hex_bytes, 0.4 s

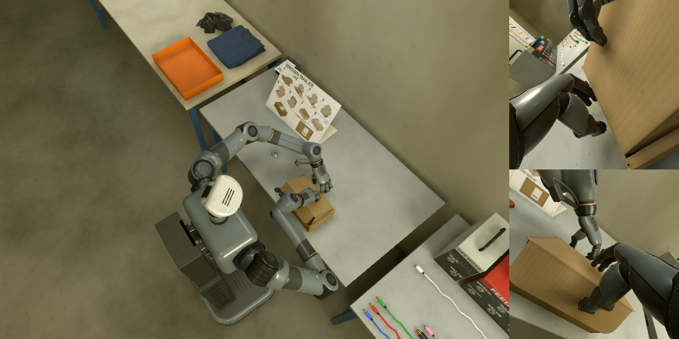R 193 1493 622, 8 99 6, 82 -10 56, 72, tips 18 1 123, 27 90 125, 6 90 124, -16 90 121. L 280 1579 735, 3 100 -7, -51 7 86, 45, tips 17 -16 124, 26 -77 124, 6 -78 124, -15 -78 121. Base. Camera 2438, -3 88 47, 100 3 0

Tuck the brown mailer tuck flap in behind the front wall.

8018C28CB80F7F78046297F58278048008008008008008008008008008008008008008008008838008008007FE7F0802800800800800800800800800800
